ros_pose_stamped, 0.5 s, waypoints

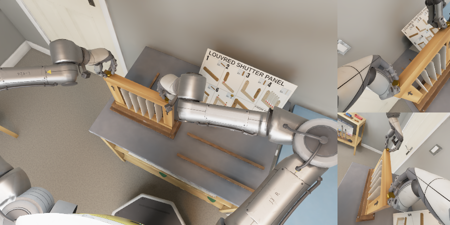R 584 -6 320, -1 -1 -100, 62 79 -1, 15, tips 16 33 134, 26 65 135, 7 65 135, -11 45 61. L 640 264 318, -1 1 -100, -88 48 1, 15, tips 16 -33 134, 26 -63 134, 6 -65 135, -11 -45 62. Base. Camera 184 -133 1100, 40 12 -91, 26 -97 -2
right_pose: {position: {x: 0.5844, y: -0.0058, z: 0.3204}, orientation: {x: -0.327, y: -0.945, z: 0.007, w: 0.003}}
right_gripper: {position: 0.0153}
right_thumb: {thumb_x: 0.0157, thumb_y: 0.0332, thumb_z: 0.1341}
right_index: {index_x: 0.0263, index_y: 0.0650, index_z: 0.1355}
right_middle: {middle_x: 0.0070, middle_y: 0.0645, middle_z: 0.1352}
right_ring: {ring_x: -0.0106, ring_y: 0.0449, ring_z: 0.0614}
left_pose: {position: {x: 0.6404, y: 0.2644, z: 0.3180}, orientation: {x: -0.511, y: 0.859, z: 0.007, w: 0.001}}
left_gripper: {position: 0.0153}
left_thumb: {thumb_x: 0.0156, thumb_y: -0.0325, thumb_z: 0.1340}
left_index: {index_x: 0.0258, index_y: -0.0635, index_z: 0.1344}
left_middle: {middle_x: 0.0062, middle_y: -0.0646, middle_z: 0.1353}
left_ring: {ring_x: -0.0106, ring_y: -0.0446, ring_z: 0.0624}
base: {forward: 0.0000, left: 0.0000, turn_left: 0.000}

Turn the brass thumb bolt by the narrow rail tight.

right_pose: {position: {x: 0.5819, y: -0.0062, z: 0.3209}, orientation: {x: -0.683, y: -0.730, z: 0.000, w: 0.002}}
right_gripper: {position: 0.0003}
right_thumb: {thumb_x: 0.0196, thumb_y: 0.0697, thumb_z: 0.1178}
right_index: {index_x: 0.0227, index_y: 0.0472, index_z: 0.1283}
right_middle: {middle_x: 0.0059, middle_y: 0.0493, middle_z: 0.1270}
right_ring: {ring_x: -0.0106, ring_y: 0.0471, ring_z: 0.0601}
left_pose: {position: {x: 0.6374, y: 0.2622, z: 0.3190}, orientation: {x: -0.119, y: 0.993, z: 0.002, w: 0.000}}
left_gripper: {position: 0.0009}
left_thumb: {thumb_x: 0.0186, thumb_y: -0.0681, thumb_z: 0.1184}
left_index: {index_x: 0.0232, index_y: -0.0500, index_z: 0.1291}
left_middle: {middle_x: 0.0057, middle_y: -0.0481, middle_z: 0.1268}
left_ring: {ring_x: -0.0111, ring_y: -0.0463, ring_z: 0.0601}
base: {forward: 0.0000, left: -0.0001, turn_left: 0.000}
